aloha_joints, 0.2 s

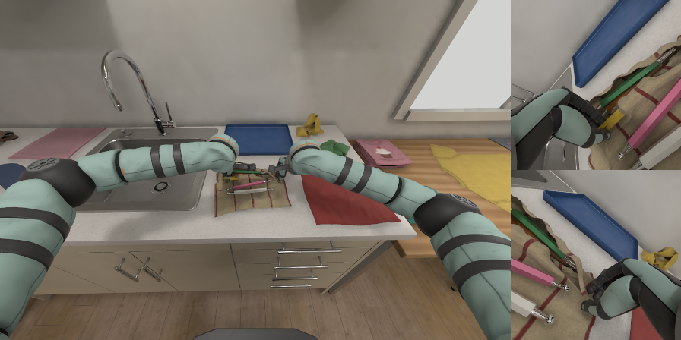R joints 69 44 -56 98 69 -87 94, 584 -87 924, 1 16 -99, 100 0 1, 10, tips 13 28 105, 18 51 105, 3 50 105. L joints 85 44 -73 99 81 -103 117, 568 97 942, -1 5 -100, -98 -19 0, 8, tips 14 -29 105, 18 -49 106, 3 -50 106. Torso joints 233. Base. Head 0 35. Camera 154 0 1362, 73 0 -68, 0 -100 0
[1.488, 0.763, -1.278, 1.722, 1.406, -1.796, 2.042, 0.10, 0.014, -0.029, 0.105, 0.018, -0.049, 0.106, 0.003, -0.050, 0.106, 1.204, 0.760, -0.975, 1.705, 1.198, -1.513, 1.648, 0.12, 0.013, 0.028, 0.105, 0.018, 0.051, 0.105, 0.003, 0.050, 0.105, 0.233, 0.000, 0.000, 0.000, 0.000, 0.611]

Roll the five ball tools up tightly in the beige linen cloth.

[1.483, 0.782, -1.275, 1.735, 1.408, -1.794, 2.036, 0.00, 0.013, -0.040, 0.102, 0.017, -0.044, 0.104, 0.003, -0.046, 0.104, 1.200, 0.758, -0.977, 1.700, 1.197, -1.509, 1.645, 0.14, 0.013, 0.028, 0.105, 0.018, 0.051, 0.105, 0.003, 0.054, 0.108, 0.232, 0.000, 0.000, 0.000, 0.001, 0.611]
